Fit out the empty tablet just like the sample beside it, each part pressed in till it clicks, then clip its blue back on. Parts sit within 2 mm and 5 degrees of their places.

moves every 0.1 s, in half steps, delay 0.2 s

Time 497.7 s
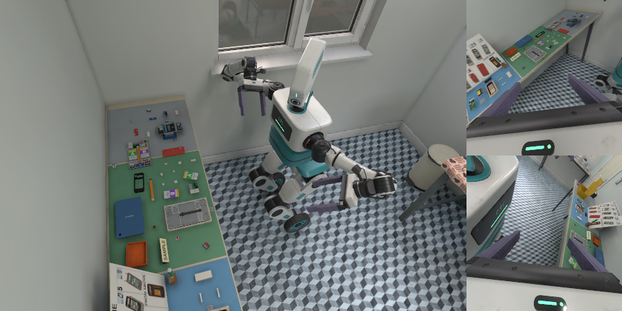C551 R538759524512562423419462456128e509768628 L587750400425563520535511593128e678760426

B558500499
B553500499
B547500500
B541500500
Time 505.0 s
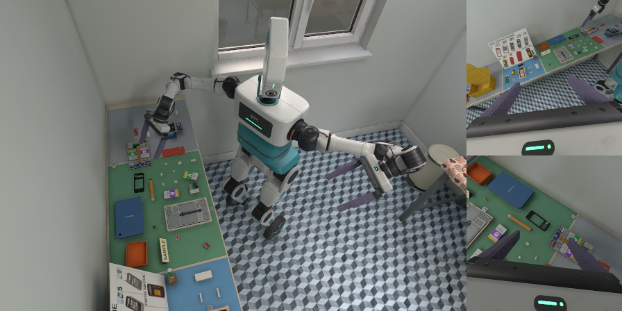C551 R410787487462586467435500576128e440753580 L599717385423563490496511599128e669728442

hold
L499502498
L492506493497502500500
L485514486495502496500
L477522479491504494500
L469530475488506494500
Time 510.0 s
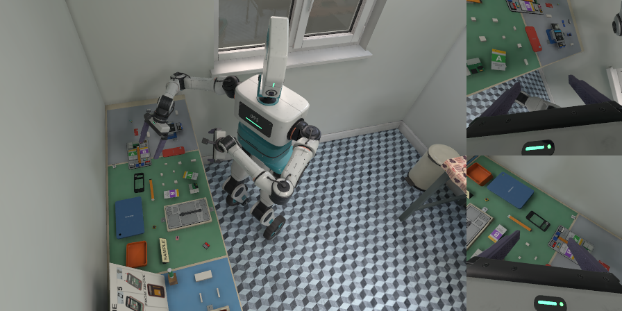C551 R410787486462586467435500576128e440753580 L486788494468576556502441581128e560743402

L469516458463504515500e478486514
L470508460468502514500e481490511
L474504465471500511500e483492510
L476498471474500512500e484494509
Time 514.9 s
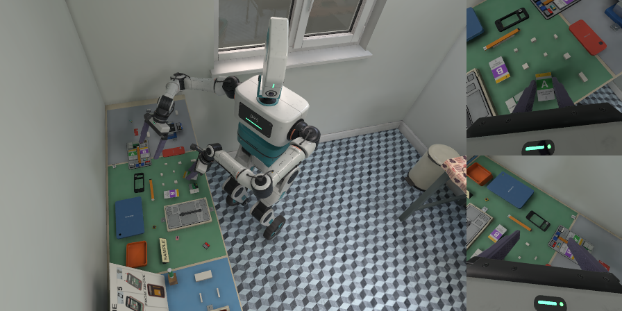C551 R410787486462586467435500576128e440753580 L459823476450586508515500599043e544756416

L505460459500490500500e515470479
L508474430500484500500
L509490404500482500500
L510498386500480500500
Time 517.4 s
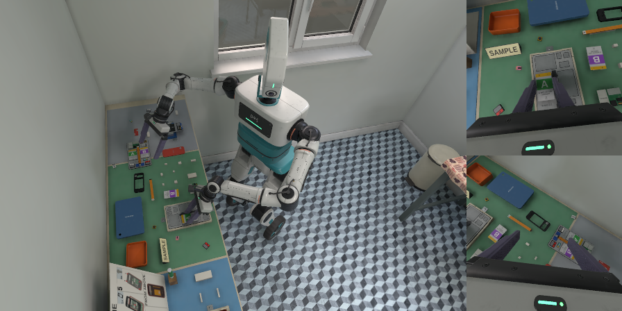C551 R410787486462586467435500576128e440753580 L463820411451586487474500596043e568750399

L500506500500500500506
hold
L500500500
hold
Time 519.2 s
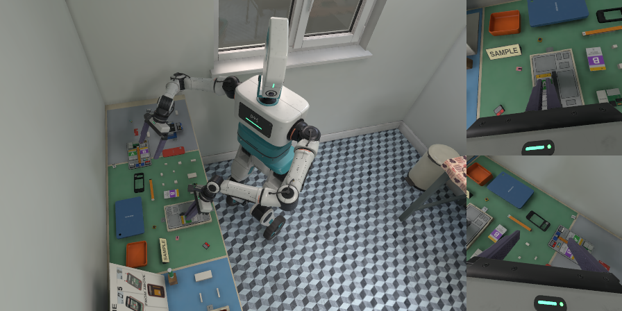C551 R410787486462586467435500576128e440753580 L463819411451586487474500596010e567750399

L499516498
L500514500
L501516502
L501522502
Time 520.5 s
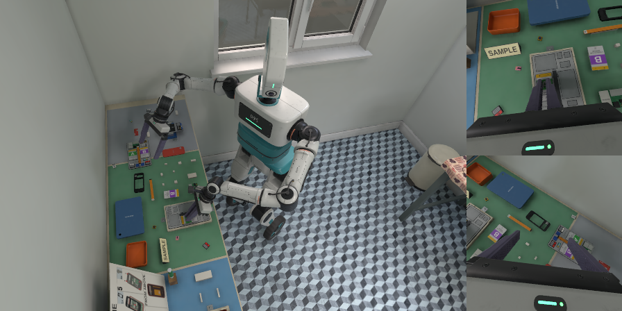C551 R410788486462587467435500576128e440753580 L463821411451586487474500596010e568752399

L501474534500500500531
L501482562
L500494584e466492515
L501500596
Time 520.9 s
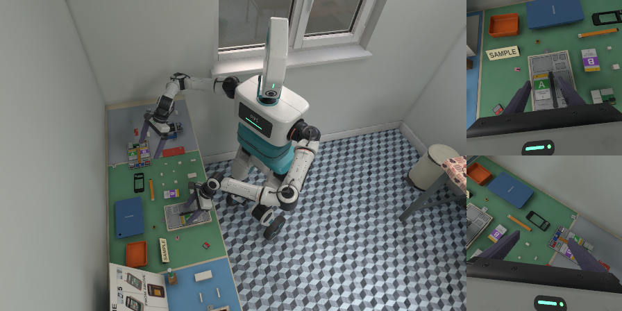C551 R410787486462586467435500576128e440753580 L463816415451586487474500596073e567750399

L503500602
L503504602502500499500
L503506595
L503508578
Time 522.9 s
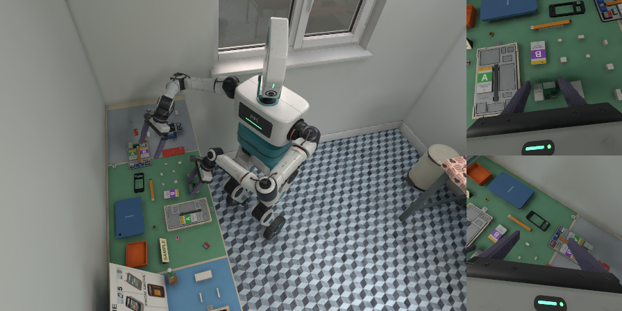C551 R410787486462586467435500576128e440753580 L462823454452586486473500596073e548755412

L500500500500500500482
hold
hold
hold
hold
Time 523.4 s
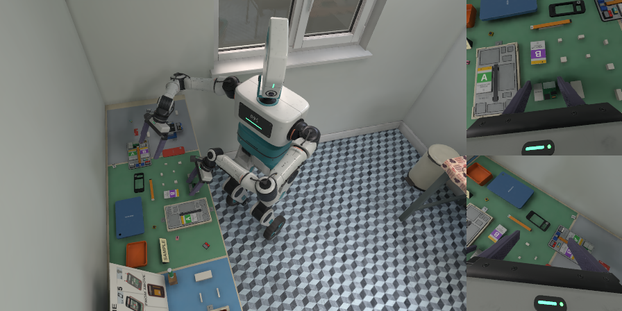C551 R410787486462586467435500576128e440753580 L462823454452586486473500596060e548755412

hold
L500490500
L499478496
L498464484
L495460469
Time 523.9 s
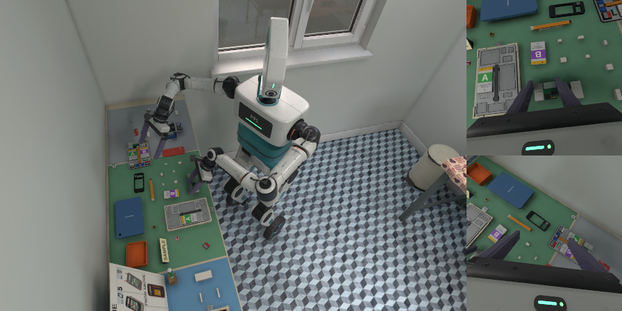C551 R410787486462586467435500576128e440753580 L462821454452586486473500596059e548755412

L490474446e522478479
L486490423e529486476
L484498410e529488476
L483500406e529494479
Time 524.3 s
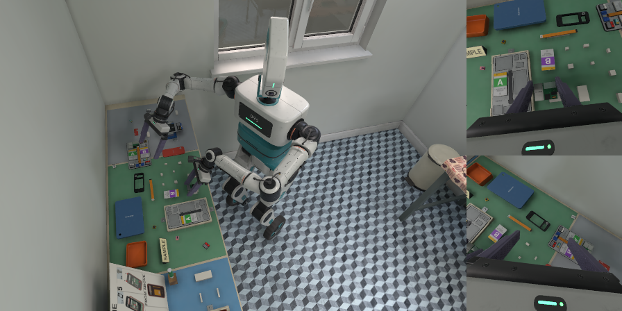C551 R410787486462586467435500576128e440753580 L460815445452586486473501596059e551750409

L484498405
L484500407
L486500421
L490500436
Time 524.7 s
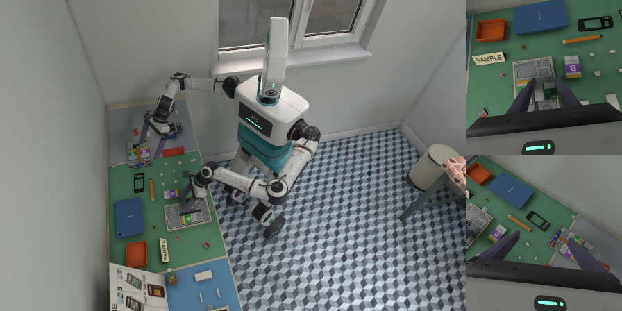C551 R410787486462586467435500576128e440753580 L456815424452587486473500596059e557749404

L493498460
L496500481
L498500494
hold
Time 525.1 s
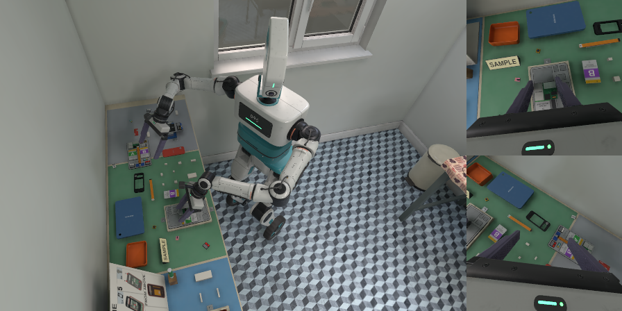C551 R410787486462586467435500576128e440753580 L454815412452586486473500596059e559749403

L500500500
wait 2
L494500499
L488502497
L475504493
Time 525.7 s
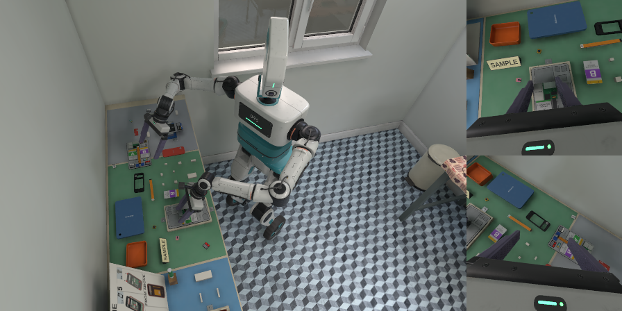C551 R410787486462586467435500576128e440753580 L454815411452586486473500596059e559749403

L467504492
L464506489
L464510489
L470512493
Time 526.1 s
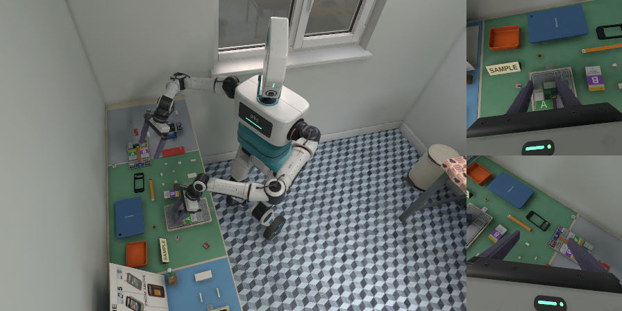C551 R410787486462586467435500576128e440753580 L448816410452587486473500596059e555750406

L479514495
L488518497
L495518496
L497512500
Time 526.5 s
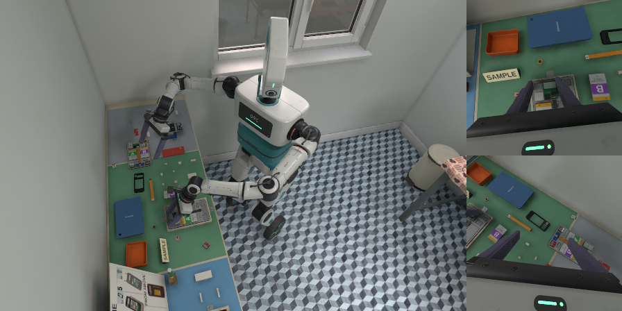C551 R410787486462586467435500576128e440753580 L442819408452587486473500596059e550751410

L500508500500498500510
L501504502500498500506
hold
L500500500
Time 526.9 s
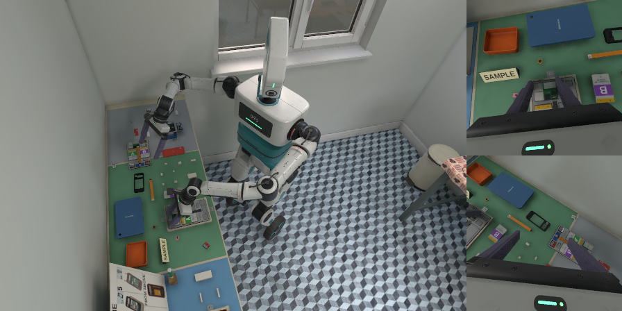C551 R410787486462586467435500576128e440753580 L442821408452586486472500596059e549753411

hold
hold
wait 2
L500490500
L502484499500500500460
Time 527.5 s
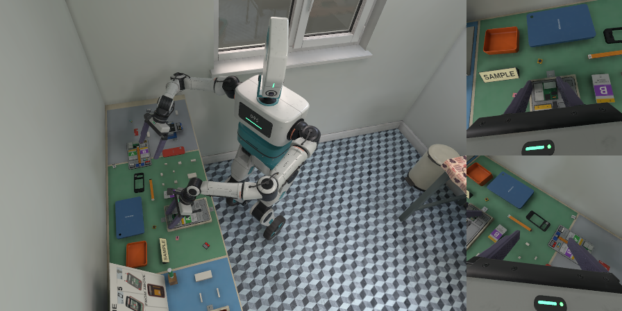C551 R410787486462586467435500576128e440753580 L442821408452586486472500596065e549753411

L507488492500500500460
L512496486500500500460
L510498490500500500460
L505500496500500500463
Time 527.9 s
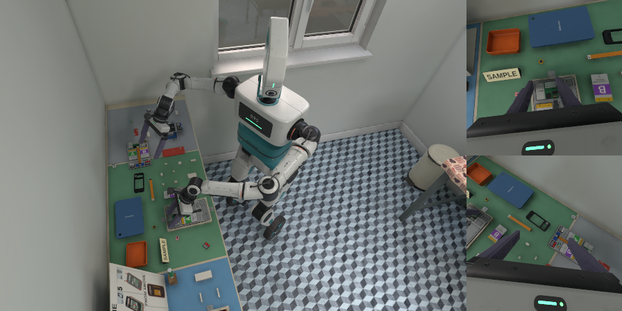C551 R410787487462586467435500576128e440753580 L443819408452586486472500596059e549752410

L500506500
L499514498
L500516500
L500514500
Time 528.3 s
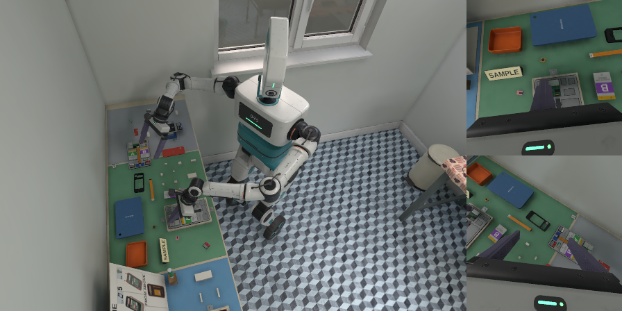C551 R410787487462586467435500576128e440753580 L444820406452586486472500596000e551752409

L501518502
L501522502
L501526502
L501530502
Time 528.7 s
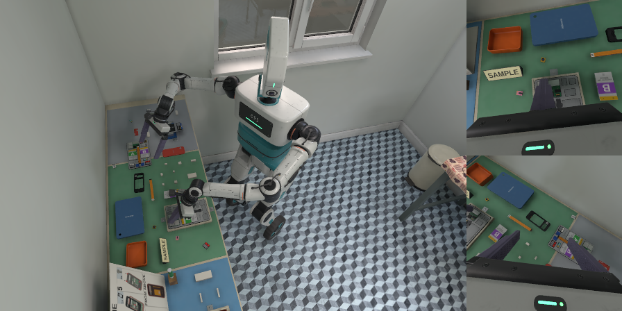C551 R410787487462586467435500576128e440753580 L444821406451586485472501596000e551753410

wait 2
L501536502
L501540502
L501544502
L500546503
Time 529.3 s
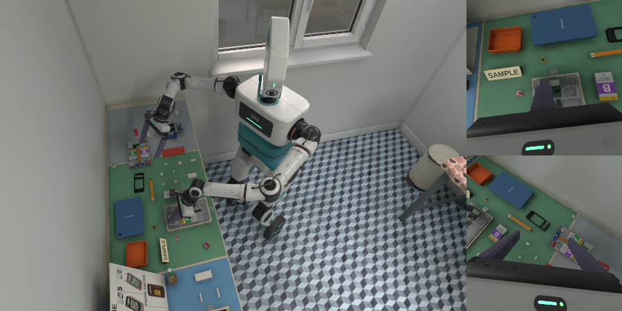C551 R410787487462586467435500576128e440753580 L444821406451586485472501596000e551753410

hold
hold
R491510502502504499460 L500520503
R488516511502508499460 L500498503502502496540
R478522534500520500460 L501486502502500499540
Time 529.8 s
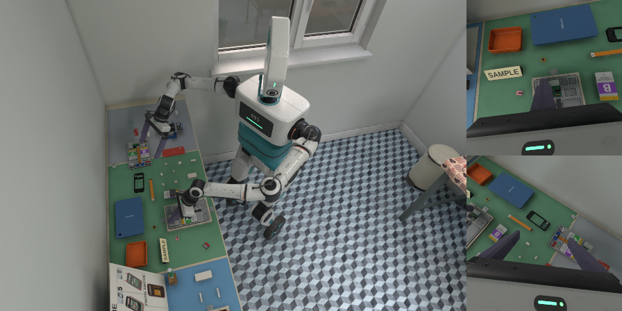C551 R410787487462586467435500576128e440753580 L444821406450585485472501596000e551753410

R467524557498532501500 L503480500500498500540
R455526578498538501460 L517474493500496500540
R446530589500542500460 L535474484502492499540
R446530595500544500460 L563478468502486499536
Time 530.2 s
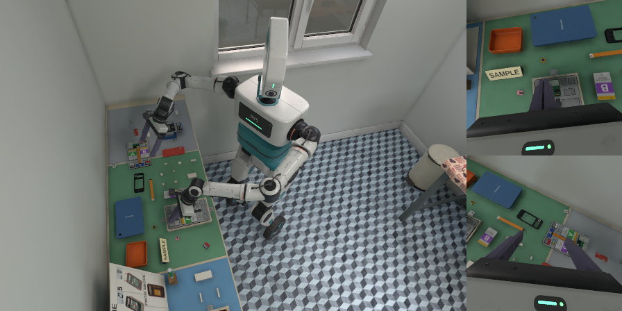C551 R405792494457586473447500585100e442753584 L444818406452586485472501596012e551752409

R445530598501544502460 L586482459500482500500
R445528598501544502477 L600478454500482500500e587478453
R445530598501544502500 L608470450502482499500e594476458
R445530598501544502500 L610466451502480499500e601476465
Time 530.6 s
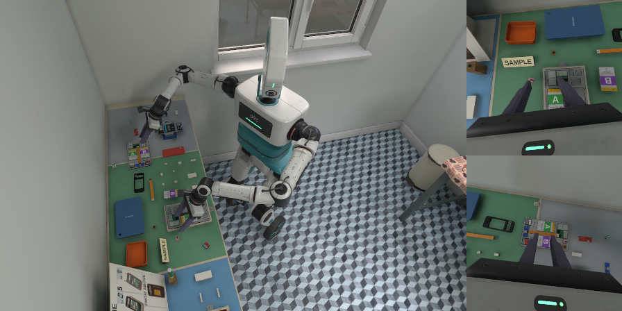C551 R393798515451586488477500597021e447749595 L457813400453586481462500593070e563749401

R445530598500544500500 L610464451500480500500
R445530598501542502500 L609464449500480497500
R447530596501542502500 L609462449500480497500
R447528596501544502500 L609462449502480499500
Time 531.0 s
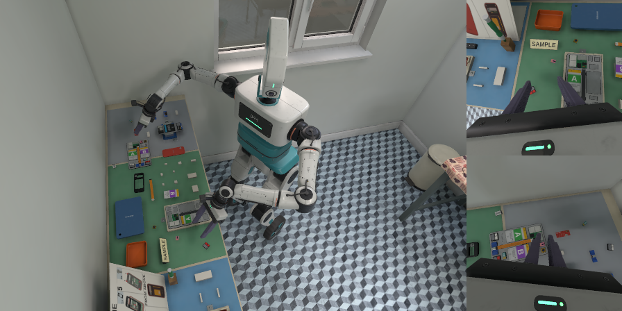C551 R381805537449586506511500599018e449747600 L481806389456586474449500586070e585744393

R447528596501544502500 L609462449502480499500
R448530595501544502500 L609462449502480499500
R452530587501542502500 L606464452500480497500e590482518
R462526570501536502500 L594468458500482497500e573486518
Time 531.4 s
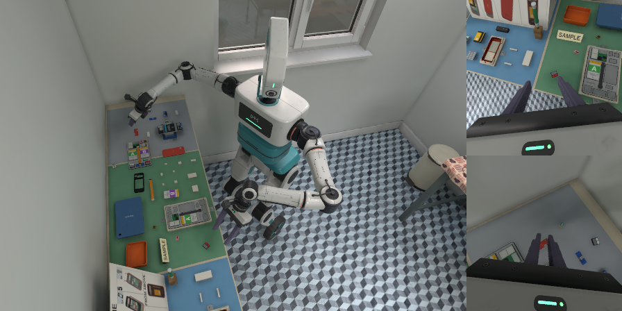C551 R369811558454586523543500590018e449748599 L506797378461586468437499577070e607740393

R471520549501528502500 L572476467500484500500e556490518
R485512526501518502500e489504481 L546486478500488500500
R494506509e494498492 L523492488
R498502501 L509498496500498497500
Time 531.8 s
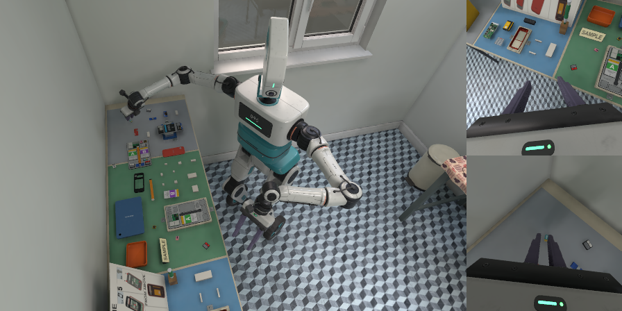C551 R361817573461585534565500576018e447753594 L524791370465586464428499569070e624737397

R502504499500500500500
hold
R500500500
hold
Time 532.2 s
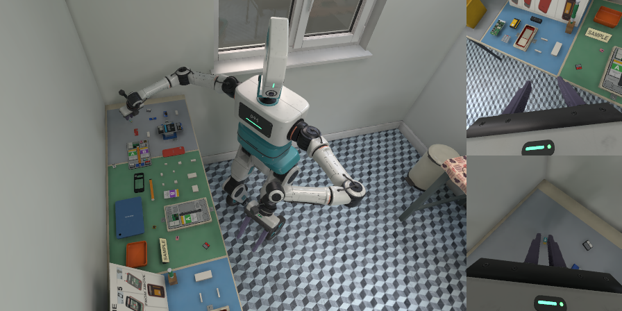C551 R359818576462585536569500572018e446752593 L529789368467587463425500566070e626737398

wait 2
R500508503500502500500
R499516508500504500500
R497520510500504500500
R499518508501504502500
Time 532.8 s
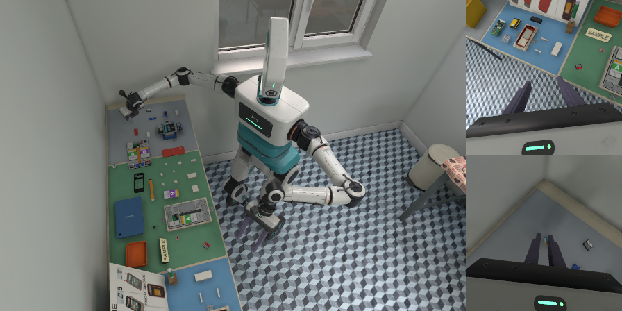C551 R359819576463585537570500571018e446753593 L529789368467587463425500566070e626737397

R499516506
R498516501500502500500
R500512500
R500508500
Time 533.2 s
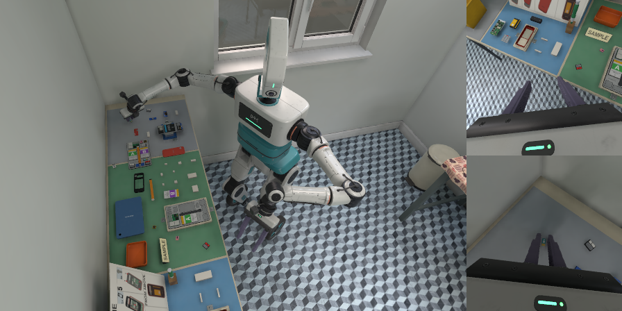C551 R359823578463585538572500570018e446754592 L529789368467587463425500566070e626737397

hold
hold
R500500500500500500490
hold
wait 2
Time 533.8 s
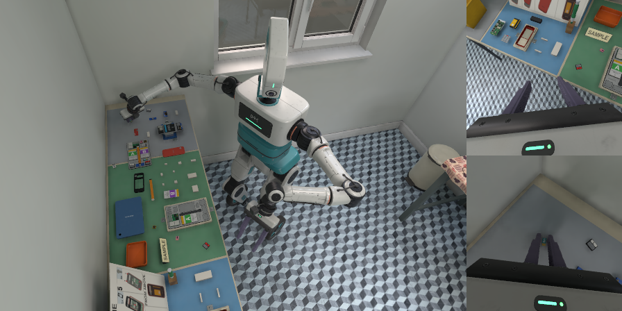C551 R359825578464585538572500569018e446755592 L529789368467587463425500566070e626737397

hold
hold
R500500500500500500497
hold
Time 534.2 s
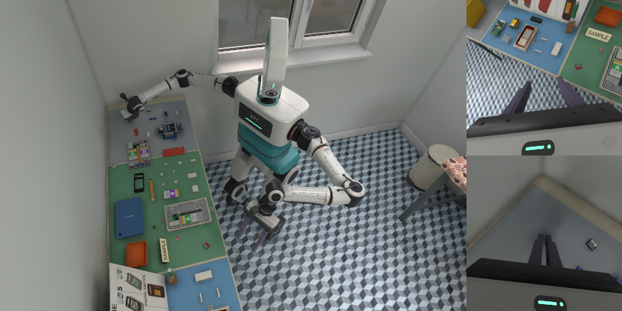C551 R359825578464585538572500569009e446755592 L529789368467587463425500566070e626737397

hold
R502486499
R502470496500496500500
R511456484500488500500
R523452468500478500500
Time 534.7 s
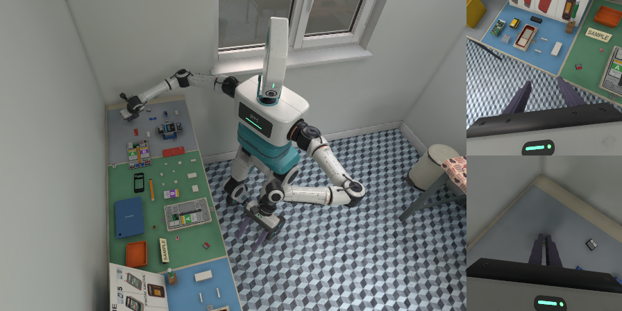C551 R359824578464585538572500569009e446754592 L529789368467587463425500566070e626737397

R541466445500468500500
R557488423500458500500
R565500410499454498500
R570502403499452498500
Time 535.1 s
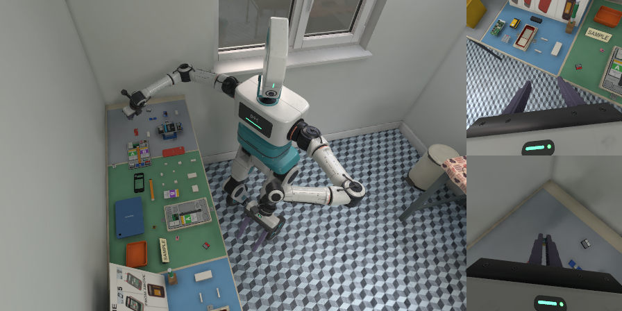C551 R364815570457585532560500580009e449749598 L529789368467587463425500566070e626737397

R574502401499452498500
R574502401500452497500
R571502401499452498500
R571502401499452498500
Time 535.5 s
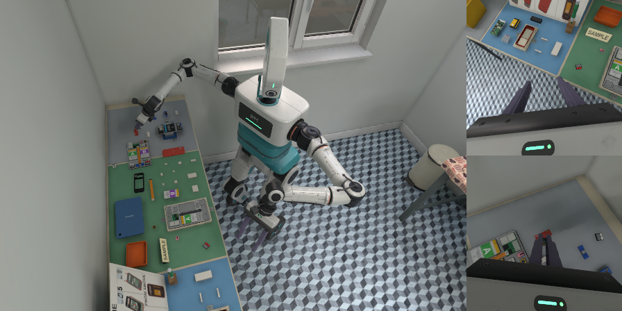C551 R380814550449585515527500596009e452745604 L529789368467587463425500566070e626737397

R574502401500452500500
R574502401500452500500
R574502401499452498500
R574500401499452498500
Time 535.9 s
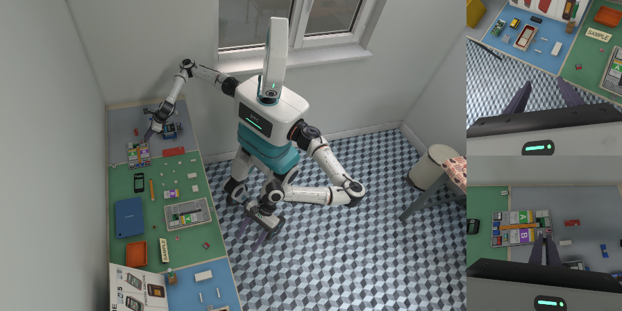C551 R396814528447585496491499600009e452746603 L529789368467587462425500566070e626737397

R575500403500452500500e482522469
R575500403500452500500e481526464
R575500403499452498500
R576502404499452498500
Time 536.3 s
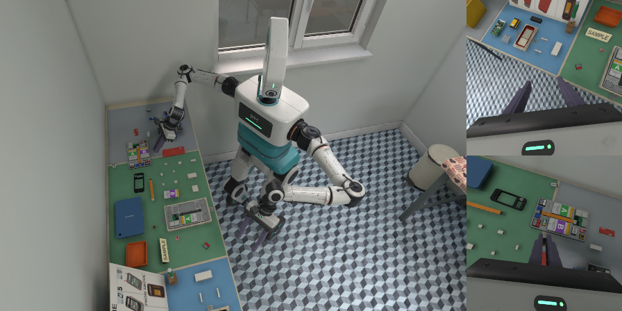C551 R413815506452585477455499589009e448752597 L529789368467587462425500566070e626737397

R575500403500452500500
R575498403500452500500
R576500404499452498500
R576500404499452498500e486524431
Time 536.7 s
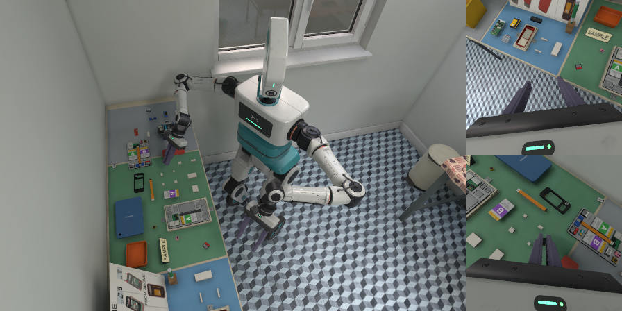C551 R429815484464585461426499567009e444760585 L529789368467587462425500566070e626737397

R577500406499452498500e489520424
R576500404498452501500e493520420
R577500406498452501500
R576500407500452500500
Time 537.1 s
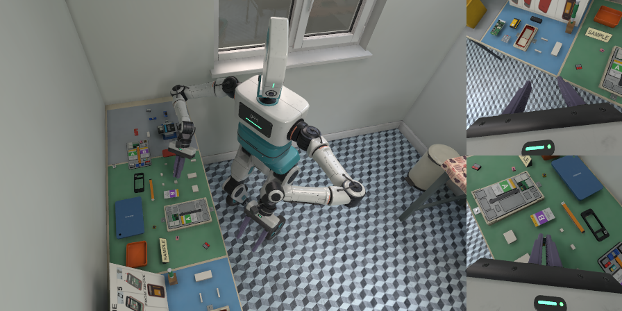C551 R447814463481585451406500535009e441766569 L529789368467587462425500566070e626737397

R575502410500452500500
R571504415499454498500
R556508431499460498500
R539510452497468500500
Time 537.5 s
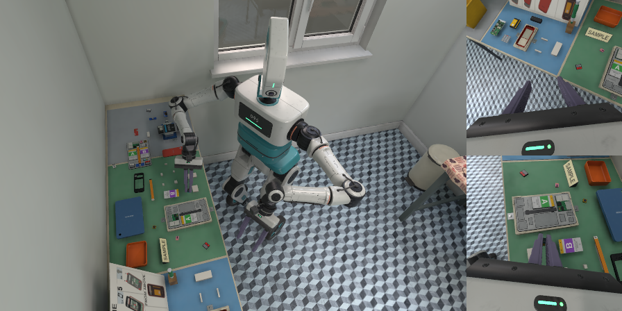C551 R464815442500585448400499498009e442770548 L529789368467587462425500566070e626737397

R521508475498480501500
R508504491
R502502499
R500502500499500498500
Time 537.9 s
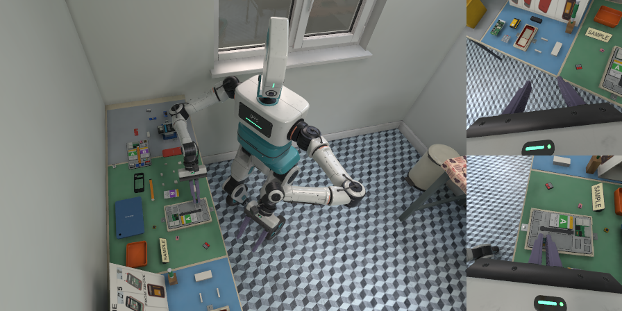C551 R473817431513585449403499474009e444770537 L529789368467587462425500566070e626737397

hold
R498500501500500500500
hold
hold
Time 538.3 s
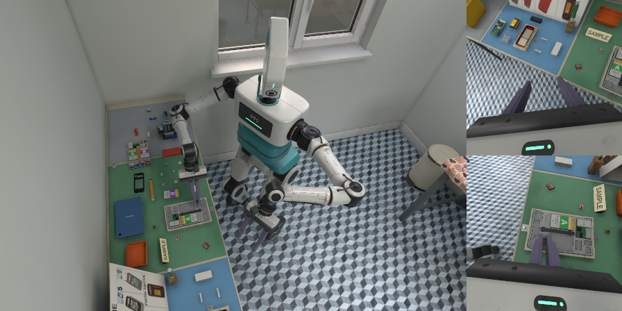C551 R473817430514585449404500474009e444771537 L529789368467587463425500566070e626737397

hold
R502504496
R502508493
R501512492
R501512492
R501510494
